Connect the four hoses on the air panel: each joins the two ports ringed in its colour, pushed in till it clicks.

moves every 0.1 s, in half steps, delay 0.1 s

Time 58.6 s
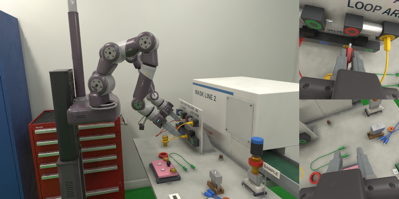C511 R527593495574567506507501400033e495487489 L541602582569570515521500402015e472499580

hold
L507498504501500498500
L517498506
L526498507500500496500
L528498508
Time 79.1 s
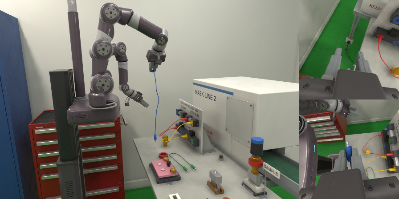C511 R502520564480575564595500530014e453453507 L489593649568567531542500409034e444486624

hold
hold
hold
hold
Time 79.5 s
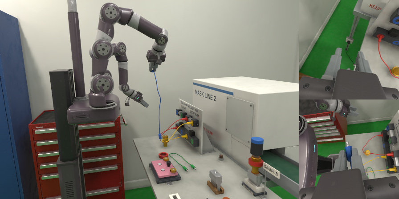C511 R502520564480575564595500530014e453453507 L489593649568567531542500409034e444486624

hold
hold
hold
hold
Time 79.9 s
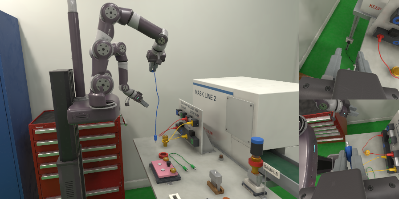C511 R502520564480575564595500530014e453453507 L489593649568567531542500409034e444486624

hold
hold
hold
hold
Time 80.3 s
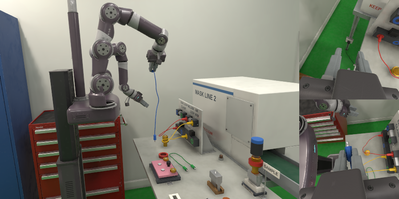C511 R502520564480575564595500530014e453453507 L489593649568567531542500409034e444486624

hold
hold
hold
hold
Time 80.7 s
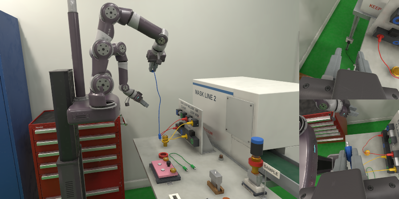C511 R502520564480575564595500530014e453453507 L489593649568567531542500409034e444486624

hold
hold
hold
hold
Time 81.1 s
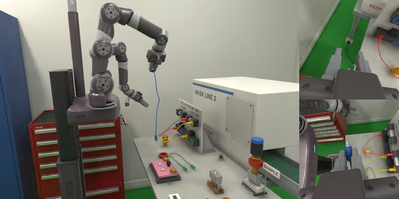C511 R502520564480575564595500530014e453453507 L489593649568567531542500409034e444486624

hold
hold
hold
hold
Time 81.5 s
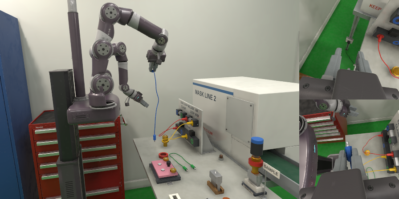C511 R502520564480575564595500530014e453453507 L489593649568567531542500409034e444486624

hold
hold
hold
hold
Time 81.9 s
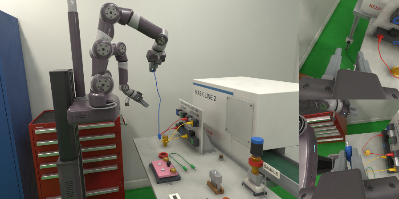C511 R502520564480575564595500530014e453453507 L489593649568567531542500409034e444486624

hold
hold
hold
hold
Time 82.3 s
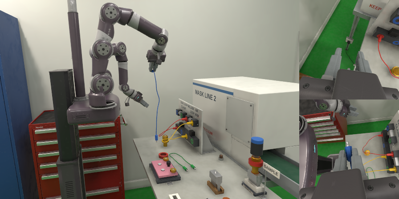C511 R502520564480575564595500530014e453453507 L489593649568567531542500409034e444486624

hold
hold
hold
hold
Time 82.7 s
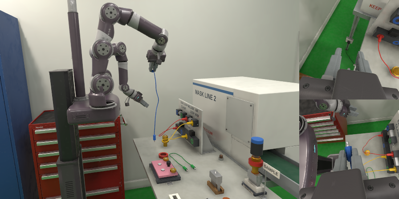C511 R502520564480575564595500530014e453453507 L489593649568567531542500409034e444486624

hold
hold
hold
hold
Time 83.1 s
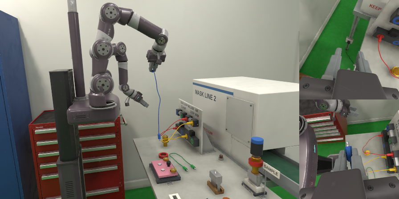C511 R502520564480575564595500530014e453453507 L489593649568567531542500409034e444486624

hold
hold
hold
hold
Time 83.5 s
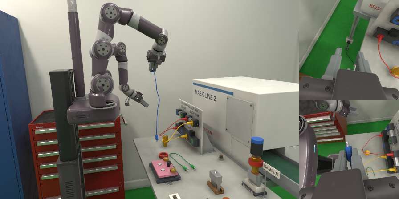C511 R502520564480575564595500530014e453453507 L489593649568567531542500409034e444486624

hold
hold
hold
hold
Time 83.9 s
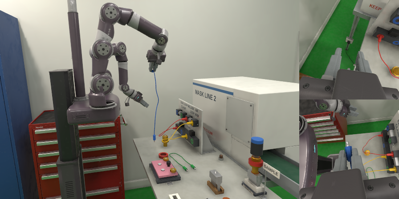C511 R502520564480575564595500530014e453453507 L489593649568567531542500409034e444486624

hold
hold
hold
hold
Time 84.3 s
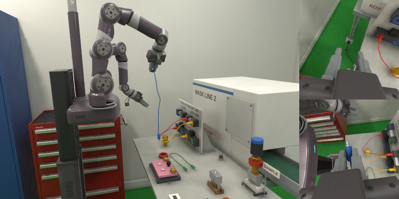C511 R502520564480575564595500530014e453453507 L489593649568567531542500409034e444486624

hold
hold
hold
hold
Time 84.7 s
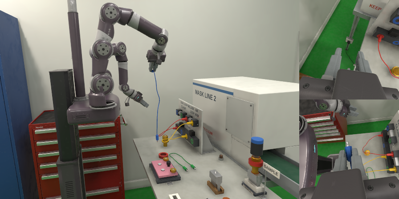C511 R502520564480575564595500530014e453453507 L489593649568567531542500409034e444486624

hold
hold
R498502499
R497520505500508500500
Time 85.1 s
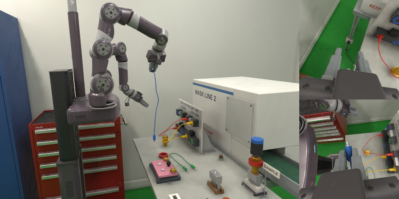C511 R502520564480575564595500530014e453453507 L489593649568567531542500409034e444486624

R493542515500518500500
R488570523498528499500
R484592532497538498500
R485606542497546498500
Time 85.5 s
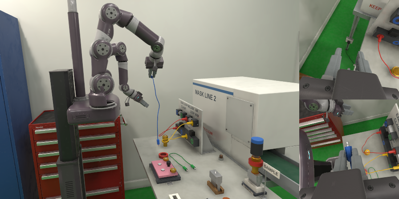C511 R501532569490575566599500515014e452453508 L489593649568567531542500409034e444486624

R486610548497550498500
R488604549494550498500
R489598547494548498500
R490586546496544500500
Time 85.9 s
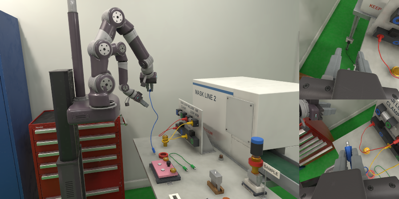C511 R498554580512577563598500481014e456456514 L489593649568567531542500409034e444486624

R491574544496540500500
R494564543497538498500
R493554536497532498500
R493538526500524500500e481556507
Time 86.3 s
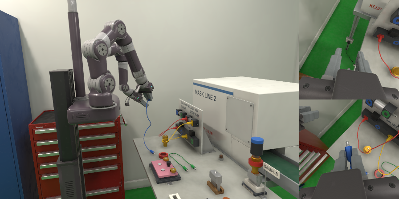C511 R497570590529578555589499454014e455468524 L489593649568567531542500409034e444486624

R494526520502516501500e495532516 Le500500500
R500522519499514502500e507512530
R501522517497514501500
R501522517498516499500
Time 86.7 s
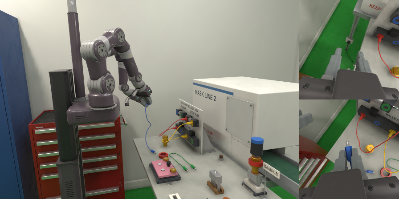C511 R496576595535579551582500443014e454476527 L489593649568567531542500409034e444486624

R501524517500516500500
R501524517500516500500
R512546526499528502500
R526572538497544501500
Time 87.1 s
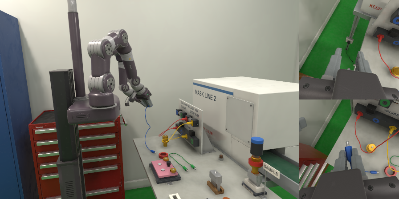C511 R497582599540580545575500434014e456477538 L489593649568567531542500409034e445486624

R545586534497550501500
R559584519499548502500
R578580500500544500500
R591580487500540500500
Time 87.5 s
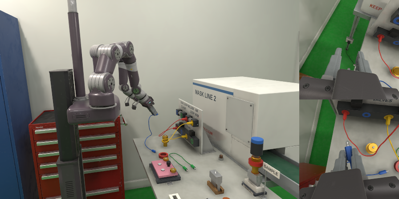C511 R505598605550581529551499414014e462490558 L489593649568567531542500409034e445486624

R596584483502534501500
R594588487503528499500 L499498497
R581586493501520498500
R567582496501512498500
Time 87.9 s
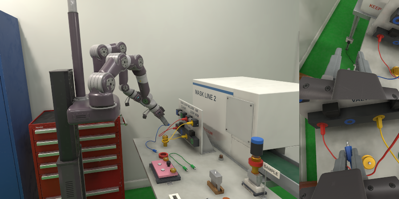C511 R527619603555582514526499403014e475509565 L489593649568567531542500409034e445486624

R549564498
R533546500503502499500
R516522501
R507506500
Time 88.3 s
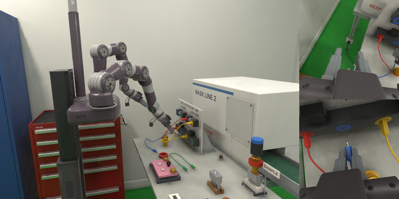C511 R536632603556582512522499402014e482525566 L489593649568567531542500409034e444486624

hold
hold
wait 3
R499496497
hold
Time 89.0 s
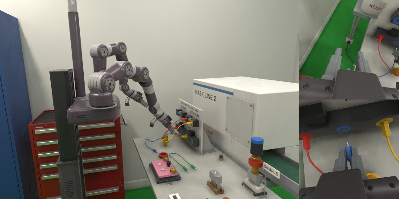C511 R537632603556582512522500402014e482526566 L489593649568567531542500409034e445486624

hold
hold
R505496503501502498500
R513496506500502496500
R521496509500502496500
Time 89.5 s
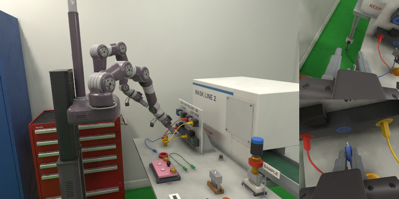C511 R537632603557582512521500402014e482526566 L489593649568567531542500409034e445486624

R525496509502502497500
R525498506501502498500
R519498503
R518496502
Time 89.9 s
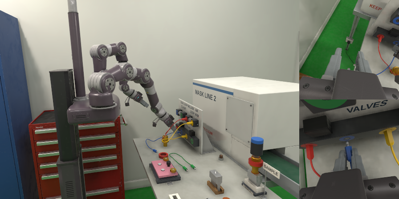C511 R542632605558580512520500402014e484529566 L489593649568567531542500409034e445486624

R516496501
R519494503502500497500
R523494505502500494500
R526494505503500492500
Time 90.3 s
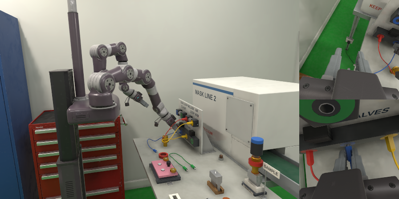C511 R545632606558580512520500402014e486530566 L489593649568567531542500409034e445486624

R527496506
R526492505
R527490506502502494500
hold
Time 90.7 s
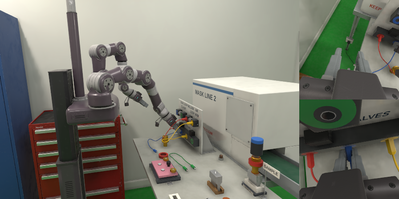C511 R547632606559580512520500402014e486532565 L488593649568567531542500409034e444486624

R523494505
R512496503502500494500
R503496499501500498500
R498498499
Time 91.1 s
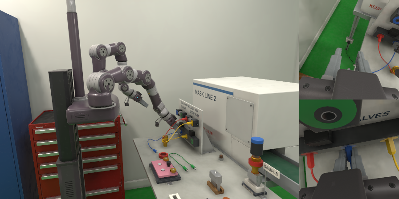C511 R547632606559580512520499402014e486532565 L488593649568567531542500409034e445486624

R497498498500500500500
R497500498
hold
hold
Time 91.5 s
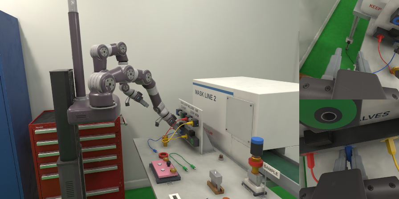C511 R547632606559580511520499402014e486531566 L490593649568567531542500409034e445486624

hold
L499510483500510500514
R497498498501500503519 L501524465502520501500
L501538446502532501500
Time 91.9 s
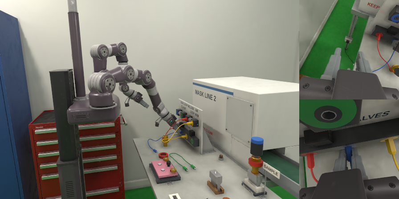C511 R547632606559580511520499402014e486531566 L490594648568567529540500408035e445487625

R497496498 L503548428499544502500
R489482495 L504552412499550502500
R478464490501500498500 L504554401499554502500
R465442485 L507550393500556500500
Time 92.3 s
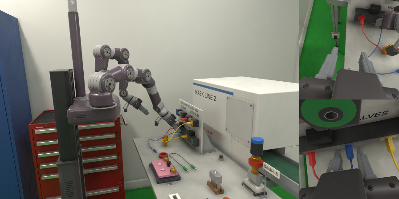C511 R545629606559580512520500402033e485529566 L491605632573568506507500400048e448496629

R455426478 L506544387500558500500
R448414469499502497500 L505542385499558502500
R446412458 L507542386501558503500
R450416441500504496500 L509544389501556503500
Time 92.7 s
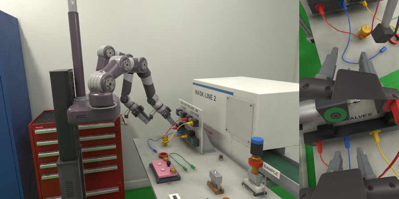C511 R535614601560579512520500402033e480512564 L493615609569569476467500406048e457506627

R457426427500504496500e481450481 L510548392500556500500e548546455
R466442412500504496500 L511552398500556500500
R477456399500504496500 L511556405502556501500
R485468390500506496500 L511558419502552501500
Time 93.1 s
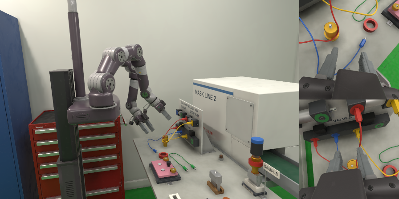C511 R527600586563577512518501402033e474495557 L496626588553569452433500426048e467516618

R490476386499506494500 L512556437502546501500
R493482386500504493500 L510546459502536501500
R494484387502504494500 L506534475502526501500
R495488385500504496500 L501516487500514500500
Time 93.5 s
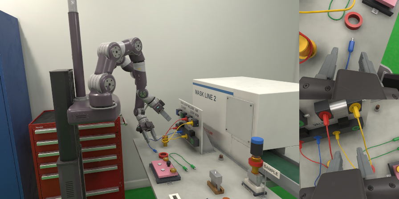C511 R525596563566574510515500401033e474487545 L499637576536570439414500450048e476527611

R498490385499504494500 L499504494
R501492384
R502492385500504496500
R502494385500506496500
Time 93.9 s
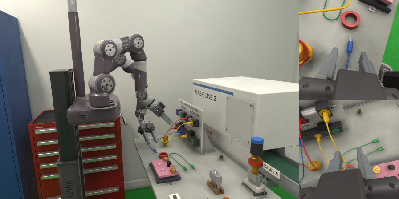C511 R525594539568572509513500401033e477484531 L499639575533570437412500453048e477529611

R501494387500506496500
R500494388502504494500
R500494388500504493500
R499496395500506493500
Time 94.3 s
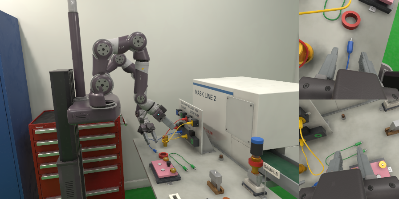C511 R526593515571570508511501401033e481484513 L499639575533570437412500453048e477529611

R500494407
R500494429500504496500
R500496452
R499498476499502497500
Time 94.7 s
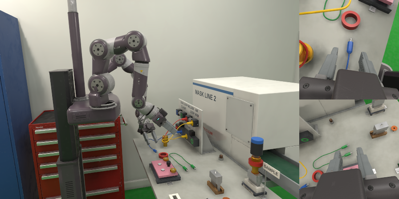C511 R526592497574567507508501400033e482484495 L499639575534570437412500453048e477529611

R498498492
hold
hold
hold
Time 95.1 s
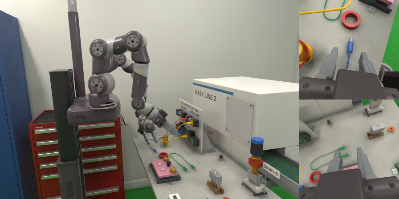C511 R526592495574567506508500400033e482485492 L499639575533570437412500453048e477529611

hold
R497498501
R498498503
hold
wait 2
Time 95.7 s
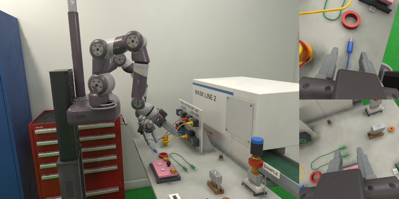C511 R526592496574567506508500400033e482485493 L499639575533570437412500453048e477529611

L501508491500500500486
L505516482500498500500
L507524474
L508530472500498500500
